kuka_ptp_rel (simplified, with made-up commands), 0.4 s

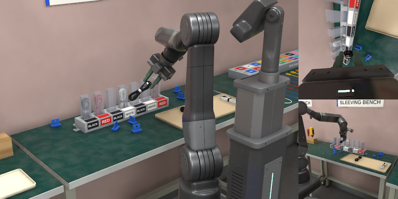R joints 24 13 84 30 59 40, 524 -162 181, 55 23 -80, -78 -20 -60, 31. Torso joints 227. Base. Camera -789 907 739, 73 -59 -35, -63 -77 -1

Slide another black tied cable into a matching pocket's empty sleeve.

PTP_REL {A1 -10.86, A2 2.80, A3 -9.68, A4 -12.20, A5 5.71, A6 -14.57}
GRIP(22.6)
